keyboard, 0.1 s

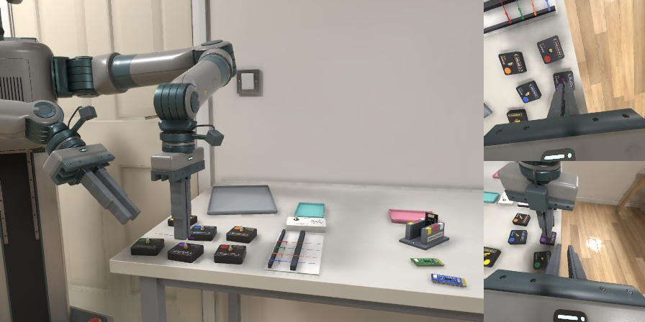R -221 225 719, 69 67 -27, -35 -1 -94, 16. L -124 274 748, 0 100 0, -36 0 -93, 4. Camera 324, 0 17 99, 100 2 0

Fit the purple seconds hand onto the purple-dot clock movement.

L> f1 x4
